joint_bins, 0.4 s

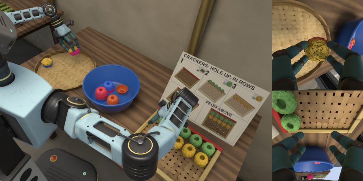R joints 54 115 -66 107 -56 78 2, 312 -474 122, 6 37 -93, -97 23 3, 57, tips 18 -37 131, 19 36 131, -19 36 131, -19 -36 131. L joints 89 42 -87 79 -64 77 -67, 540 124 146, -6 -51 -86, -19 -84 51, 39, tips 19 27 131, 19 -28 131, -19 -28 131, -19 29 131. Torso joints 596. Base. Camera -223 -549 908, 62 22 -75, 40 -91 6

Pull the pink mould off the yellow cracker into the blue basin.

142 121 123 153 168 118 141 131 128 128 128 128 128 128 128 128 128 128 128 128 107 154 146 171 159 97 132 56 128 128 128 128 128 128 128 128 128 128 128 128 127 128 128 128
